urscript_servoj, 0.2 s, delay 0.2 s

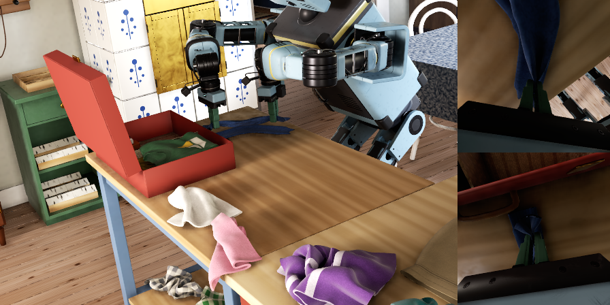R joints 135 15 -100 86 100 -84 70, 543 -35 46, 0 -1 -100, 0 -100 1, 6. L joints 132 26 -93 126 96 -86 42, 370 63 45, 0 1 -100, -85 -52 0, 5. Torso joints 278. Base. Camera 1476 1839 791, -43 -82 -38, -86 50 -11
servoj([2.3556, 0.2618, -1.7489, 1.5050, 1.7477, -1.4589, 1.2188]) # right
rq_move(241) # right
servoj([2.3123, 0.4476, -1.6306, 2.2037, 1.6675, -1.5050, 0.7288]) # left
rq_move(243) # left
set_torso([0.278])
set_base([0.000, 0.000, 0.0000])

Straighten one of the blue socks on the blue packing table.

servoj([2.3215, 0.2298, -1.7590, 1.4722, 1.7212, -1.4368, 1.2206]) # right
rq_move(244) # right
servoj([2.2804, 0.4805, -1.6611, 2.2199, 1.6174, -1.4900, 0.7130]) # left
rq_move(255) # left
